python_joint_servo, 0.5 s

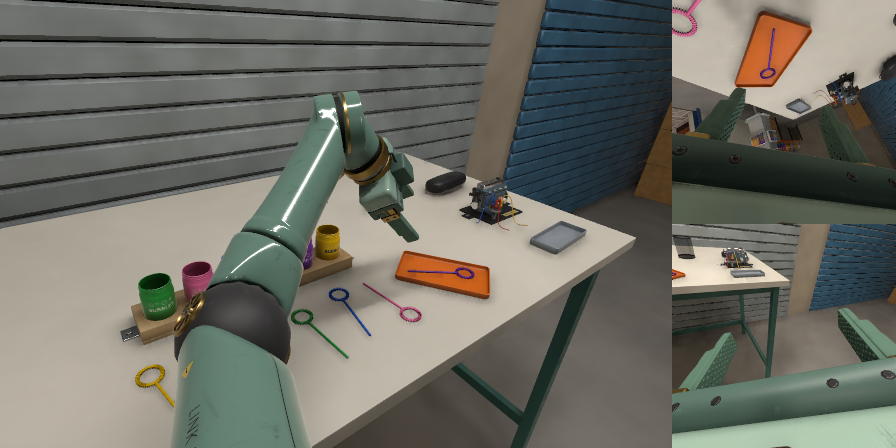R joints -29 16 73 137 -92 59 -77, 330 -480 131, 99 10 -11, 14 -93 34, 110. L joints 86 20 -37 63 -139 99 78, 721 130 144, 36 -57 -74, 89 -1 45, 80. Torso joints 217. Camera 156 257 407, 89 -2 -45, 0 -100 4
right.servo_j([-0.502, 0.274, 1.266, 2.390, -1.606, 1.032, -1.337])
right.gripper.move(0.110)
left.servo_j([1.501, 0.353, -0.652, 1.093, -2.418, 1.725, 1.365])
left.gripper.move(0.080)
torso.move(0.217)

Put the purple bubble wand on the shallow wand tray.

finish()
